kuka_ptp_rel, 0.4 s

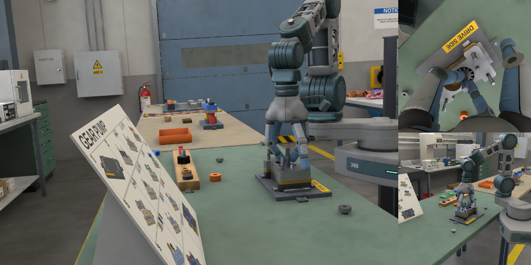R joints 58 -76 -6 134 1 52 39, 395 -68 938, 1 -1 -100, 92 -38 1, 8, tips 0 -13 157, 97 0 156, 0 14 157, -97 0 156. Torso joints 571. Base. Camera 1162 625 1177, -57 -81 -16, -81 58 -6

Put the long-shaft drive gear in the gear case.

GRIP(23.3)
SET_thumb({thumb_x 0.0, thumb_y -15.9, thumb_z 3.8})
SET_index({index_x 10.4, index_y 0.0, index_z -5.2})
SET_middle({middle_x 0.0, middle_y 19.3, middle_z 6.9})
SET_ring({ring_x -10.4, ring_y 0.0, ring_z -5.2})
